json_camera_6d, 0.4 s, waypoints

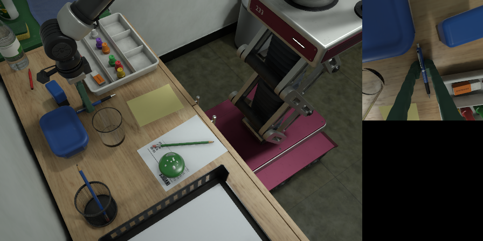R -281 -47 963, 2 54 84, -55 -70 46, 8. Camera 799, 0 -55 -84
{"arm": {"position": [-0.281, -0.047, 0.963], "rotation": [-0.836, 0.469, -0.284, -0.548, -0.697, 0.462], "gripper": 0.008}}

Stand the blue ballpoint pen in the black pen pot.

{"arm": {"position": [-0.232, -0.050, 0.961], "rotation": [-0.837, 0.466, -0.288, -0.548, -0.700, 0.458], "gripper": 0.000}}
